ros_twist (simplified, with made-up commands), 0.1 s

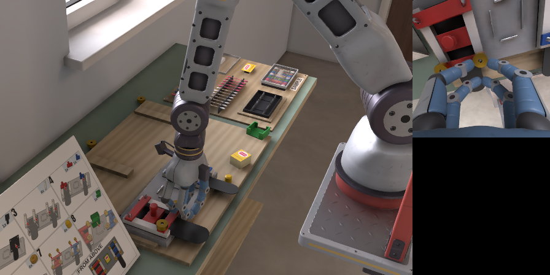R 624 134 69, 0 0 -100, -25 -97 0, 20, tips 17 -19 145, 18 17 146, -18 7 146, -18 -7 146. Camera 245 1003 899, 30 -77 -56, -91 -41 6

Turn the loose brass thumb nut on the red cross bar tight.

twist: {linear: {x: -0.003, y: -0.001, z: 0.004}, angular: {x: 0.00, y: 0.00, z: 0.00}}
gripper: {position: 0.027}
thumb: {thumb_x: 0.010, thumb_y: -0.052, thumb_z: 0.010}
index: {index_x: 0.000, index_y: 0.044, index_z: 0.009}
middle: {middle_x: 0.000, middle_y: 0.051, middle_z: 0.008}
ring: {ring_x: 0.000, ring_y: -0.061, ring_z: 0.008}
